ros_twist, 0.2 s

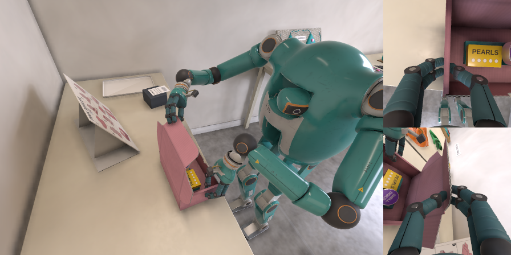R 549 -88 251, 50 83 -25, 46 -2 89, 0, tips 0 -7 144, 12 9 147, -12 5 146. L 487 114 56, 43 -2 -90, 0 -100 2, 3, tips 0 9 145, 12 -11 146, -12 -11 146. Base. Camera 721 433 699, -32 -68 -66, -92 39 4

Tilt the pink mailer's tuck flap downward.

right_twist: {linear: {x: -0.017, y: 0.000, z: -0.028}, angular: {x: 0.01, y: -0.74, z: -0.01}}
right_gripper: {position: 0.000}
right_thumb: {thumb_x: 0.000, thumb_y: 0.000, thumb_z: 0.000}
right_index: {index_x: 0.000, index_y: 0.000, index_z: 0.000}
right_middle: {middle_x: 0.000, middle_y: 0.000, middle_z: 0.000}
left_twist: {linear: {x: 0.000, y: 0.000, z: 0.000}, angular: {x: 0.00, y: 0.00, z: 0.00}}
left_gripper: {position: 0.000}
left_thumb: {thumb_x: 0.000, thumb_y: 0.000, thumb_z: 0.000}
left_index: {index_x: 0.000, index_y: 0.000, index_z: 0.000}
left_middle: {middle_x: 0.000, middle_y: 0.000, middle_z: 0.000}
cmd_vel: {linear: {x: 0.000, y: 0.000}, angular: {z: 0.00}}
